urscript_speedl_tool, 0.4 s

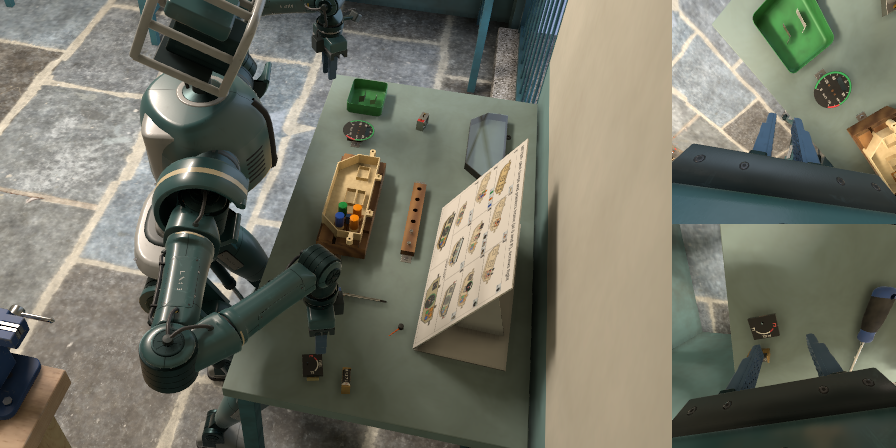R -2 1162 775, 0 100 0, -12 0 99, 61. L 13 1106 1560, 1 100 0, 44 -1 -90, 22. Base. Camera 1256, 2 74 68, 100 -3 0

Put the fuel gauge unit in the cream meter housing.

speedl(in_tool([0.028, -0.073, 0.067, 0.02, 0.00, 0.15]), a=5) # right
rq_move(114) # right
speedl(in_tool([0.000, 0.000, 0.000, 0.00, 0.00, 0.00]), a=5) # left
rq_move(203) # left
set_base([0.000, 0.000, 0.000])
